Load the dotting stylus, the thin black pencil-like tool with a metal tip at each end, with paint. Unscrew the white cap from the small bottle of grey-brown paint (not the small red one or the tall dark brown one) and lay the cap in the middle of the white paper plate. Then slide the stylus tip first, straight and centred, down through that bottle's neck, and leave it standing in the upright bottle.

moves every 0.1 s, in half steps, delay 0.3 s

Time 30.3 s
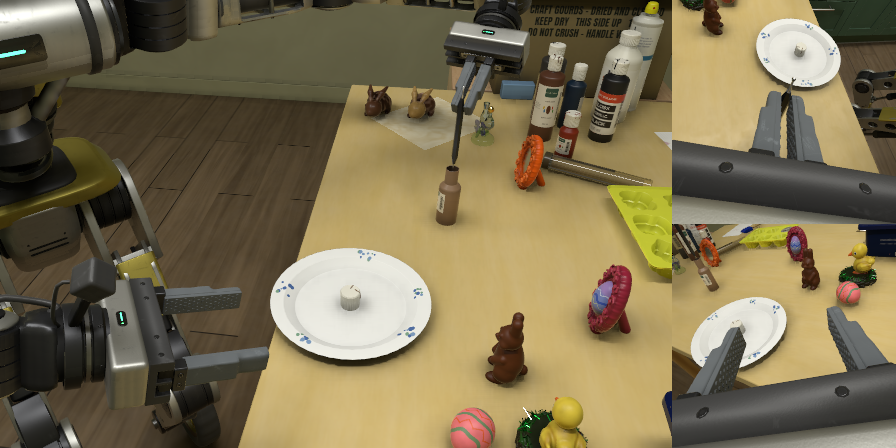C536 R480601346588526539541500409075e360576321 L543590439460555427412500548008e496560501

L500544500
L500544500
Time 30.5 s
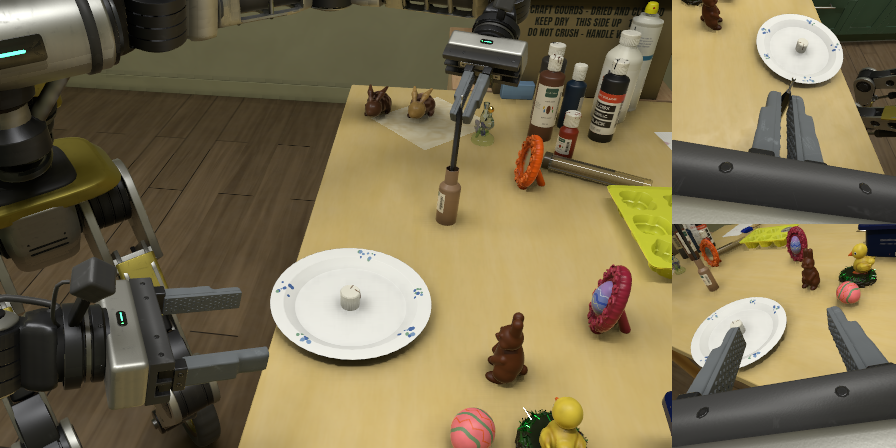C536 R480601346588526539541500409075e360576321 L543594439460555427412500548008e497560501

L500542500
L500536500
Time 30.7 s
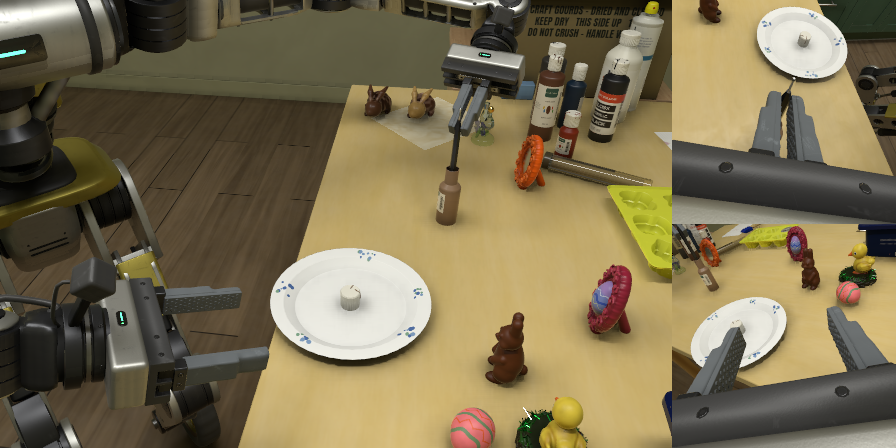C536 R480601346588526539541500409075e360576321 L543600439460555427412500548008e497561501

L500528500
L500514500
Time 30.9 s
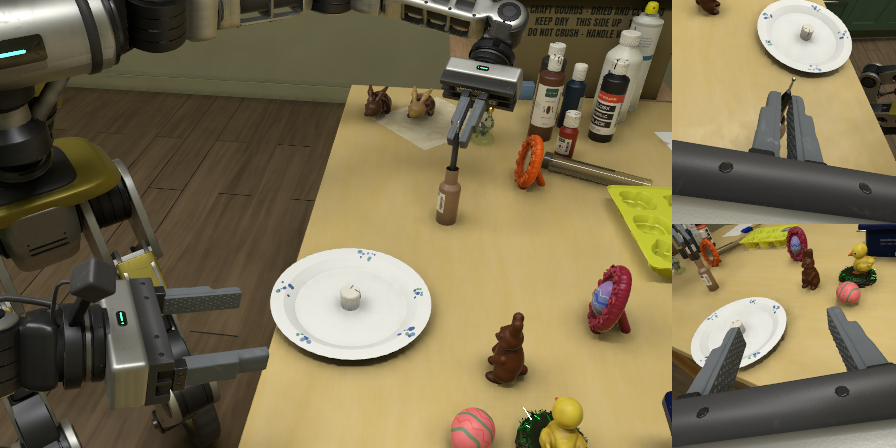C536 R480601346588526539541500409075e360576321 L543605439460555427412500548008e497561500

hold
hold
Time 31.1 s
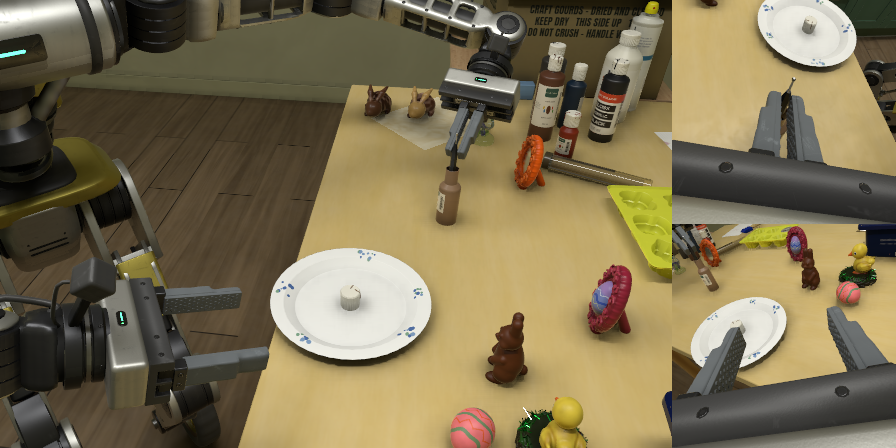C536 R480601346588526539541500409075e360576321 L543608439460555427412500548008e498562499

L500500500500500500528
hold
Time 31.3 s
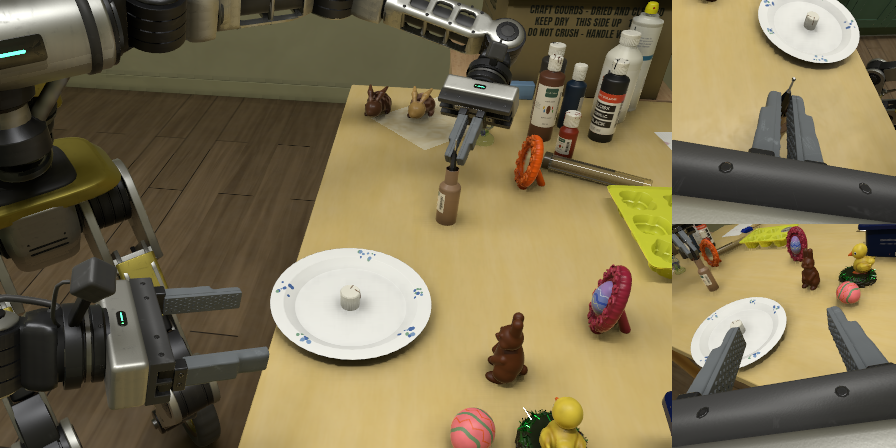C536 R480601346588526539541500409075e360576321 L543609439460555427412500548008e498562499

hold
hold
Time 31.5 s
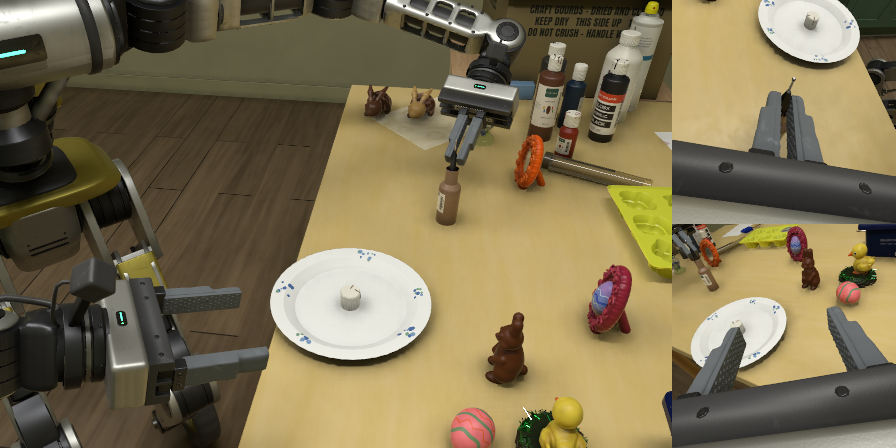C536 R480601346588526539541500409075e360576321 L543609439460555427412500548025e498562499

L501498502500500500506
L506492511
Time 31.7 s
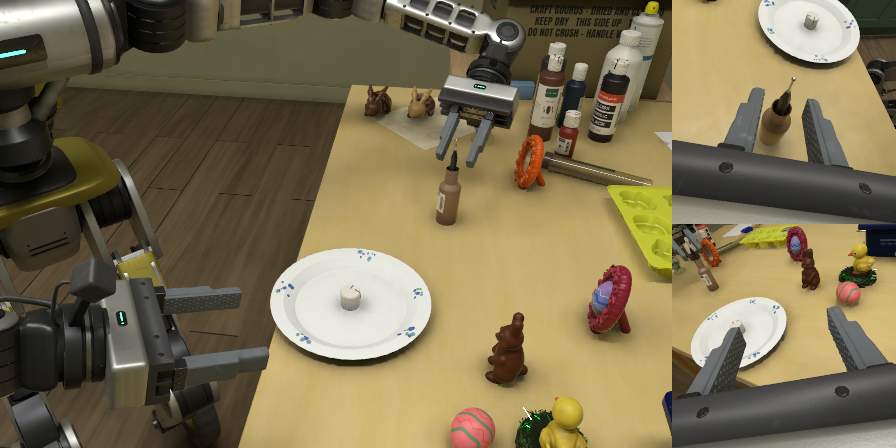C536 R480601346588526539541500409075e360576321 L543609439460555427412500548036e498562499

L512482523500500500512
L520472539
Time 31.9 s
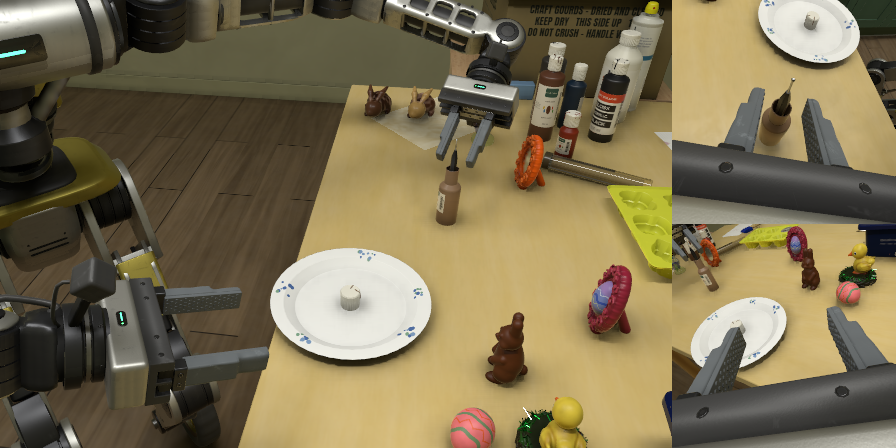C536 R480601346588526539541500409075e360576321 L543609439460555427412500548042e498562499

L529462551500500500506
L533458556
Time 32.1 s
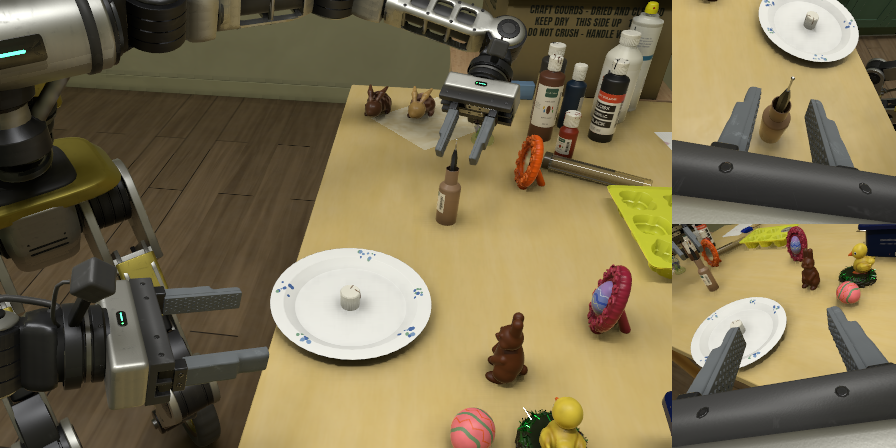C536 R480601346588526539541500409075e360576321 L544607441460555427412500548054e498562499

L529458553
L523468541
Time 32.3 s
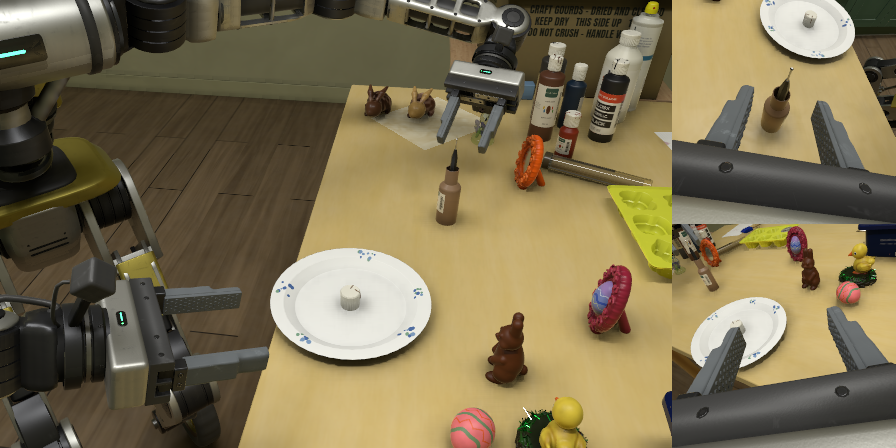C536 R480601346588526539541500409075e360576321 L548603447460555427412500548060e499562498

L514480527
L507490514
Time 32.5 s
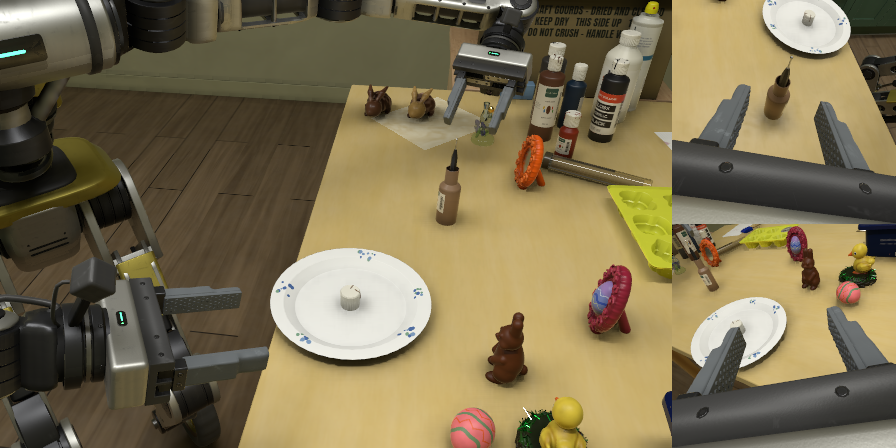C536 R480601346588526539541500409075e360576321 L551598453460555427412500548060e501563494

hold
hold
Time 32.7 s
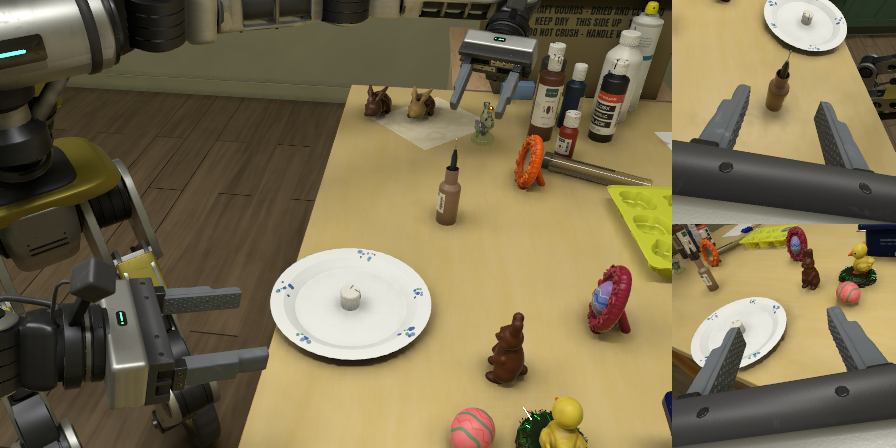C536 R480601346588526539541500409075e360576321 L553596456460555427412500548060e503563490

hold
hold
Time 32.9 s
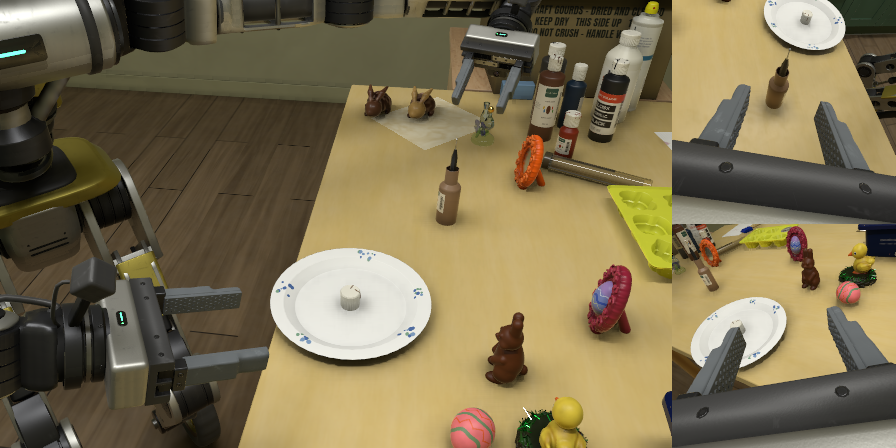C536 R480601346588526539541500409075e360576321 L553595457460555427412500548060e504563488

hold
hold
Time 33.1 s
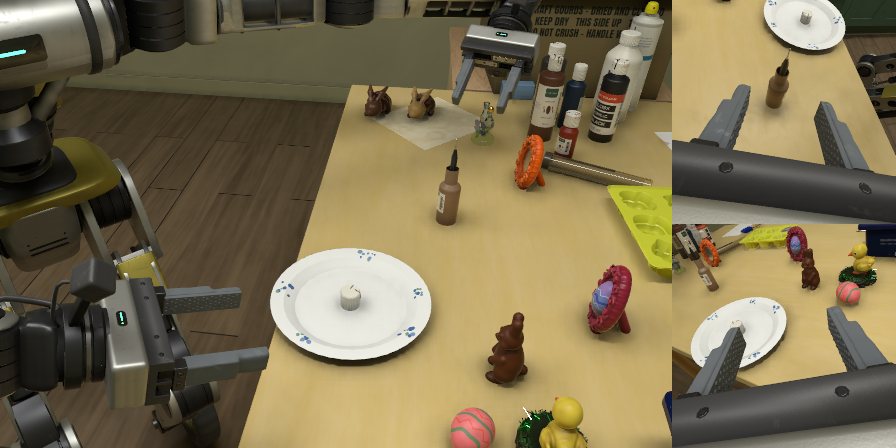C536 R480601346588526539541500409075e360576321 L553595457460555427412500548060e504563488

hold
hold
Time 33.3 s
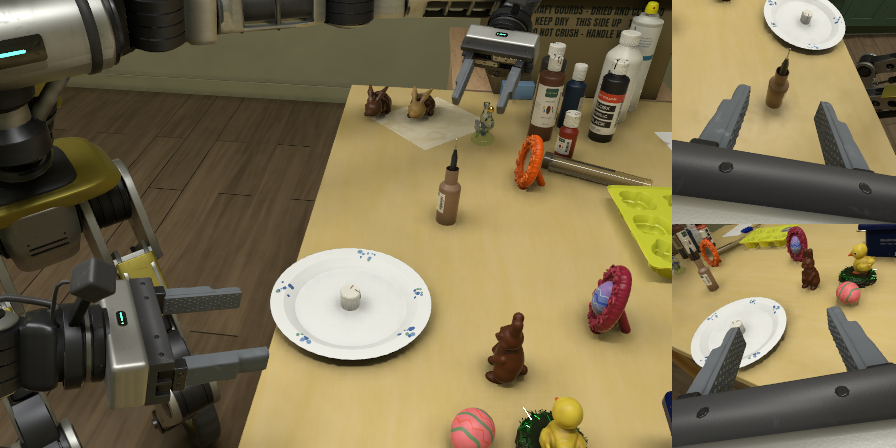C536 R480601346588526539541500409075e360576321 L553595457460555427412500548060e504563488

hold
hold
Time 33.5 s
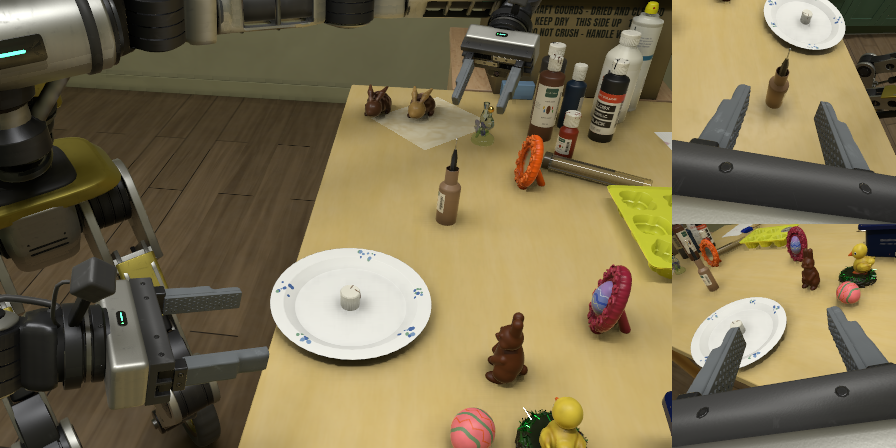C536 R480601346588526539541500409075e360576321 L553595457460555427412500548060e504563488

hold
hold
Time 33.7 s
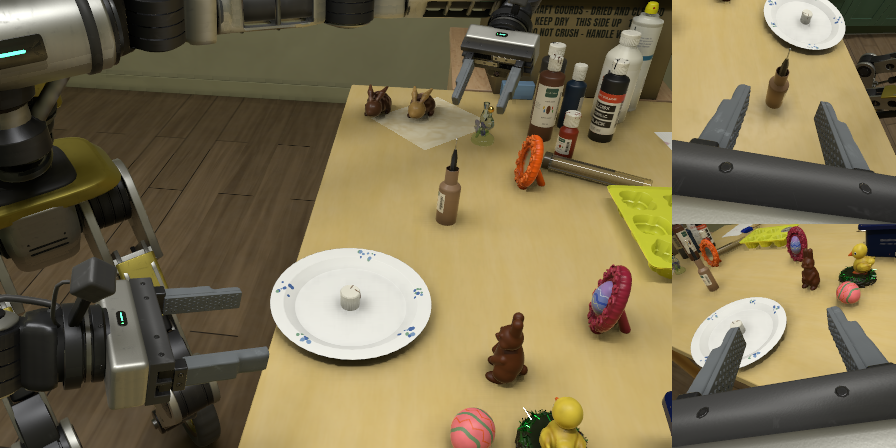C536 R480601346588526539541500409075e360576321 L553595457460555427412500548060e504563488

done
